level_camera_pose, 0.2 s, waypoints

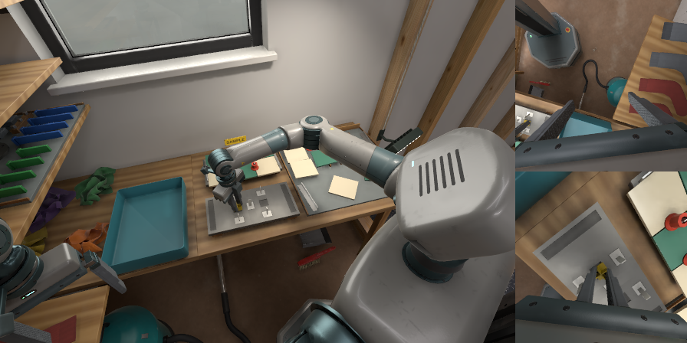R -130 761 579, 6 99 9, 53 -11 84, 22. L -372 502 137, 0 100 0, -76 0 -65, 128. Base. Camera 817, -4 70 71, 100 6 0
R468690395506599509553489584022 L407625284500600500424500435128 B500500500

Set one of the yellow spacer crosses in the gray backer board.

R467691394506599510553489584000
